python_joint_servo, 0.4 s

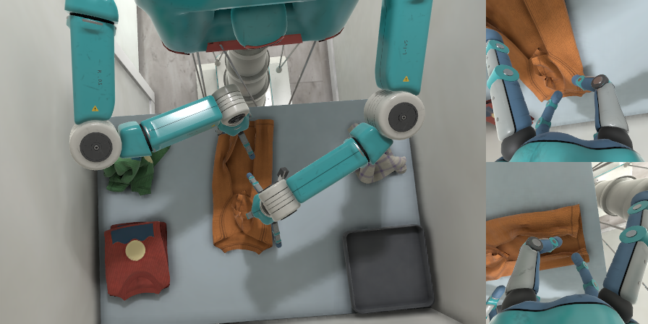R joints 67 27 -94 119 59 -76 -3, 259 -63 881, 1 3 -100, -40 92 3, 25, tips 0 -19 123, 96 0 108, 0 19 123, -96 0 109. L joints 67 12 -72 64 67 -73 -9, 491 -12 891, 7 -12 -99, -28 95 -14, 25, tips 0 19 123, 96 0 108, 0 -20 123, -96 0 108. Torso joints 553. Base. Camera 495 -66 1932, -13 1 -99, 10 99 0
right.servo_j([1.167, 0.477, -1.645, 2.081, 1.030, -1.331, -0.060])
right.gripper.move(0.025)
right.move_thumb(0.000, -0.019, 0.123)
right.move_index(0.096, 0.000, 0.108)
right.move_middle(0.000, 0.019, 0.123)
right.move_ring(-0.096, 0.000, 0.109)
left.servo_j([1.177, 0.202, -1.265, 1.112, 1.176, -1.270, -0.158])
left.gripper.move(0.025)
left.move_thumb(0.000, 0.019, 0.123)
left.move_index(0.096, 0.000, 0.108)
left.move_middle(0.000, -0.020, 0.123)
left.move_ring(-0.096, 0.000, 0.108)
torso.move(0.553)
base.move(0.000, 0.000, 0.000)

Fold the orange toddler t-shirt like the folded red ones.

right.servo_j([1.204, 0.515, -1.696, 2.116, 1.024, -1.265, -0.300])
right.gripper.move(0.026)
right.move_index(0.097, 0.000, 0.108)
right.move_middle(0.000, 0.020, 0.123)
right.move_ring(-0.097, 0.000, 0.109)
left.servo_j([1.137, 0.265, -1.234, 1.196, 1.157, -1.315, 0.091])
left.move_index(0.096, 0.000, 0.109)
